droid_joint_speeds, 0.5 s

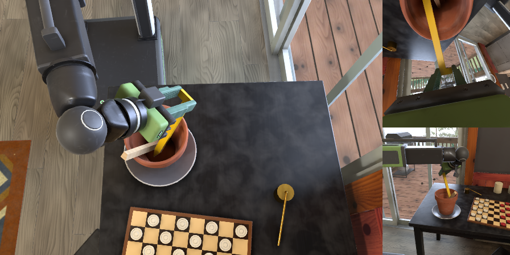R joints -12 152 48 -108 74, 589 301 264, -46 62 -63, -80 -59 0, 34. Torso joints 687. Camera 896 286 896, -36 4 -93, 10 100 1

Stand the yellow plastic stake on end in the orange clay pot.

[0.00, 0.000, 0.00, 0.00, 0.00, 1.00, -0.100]
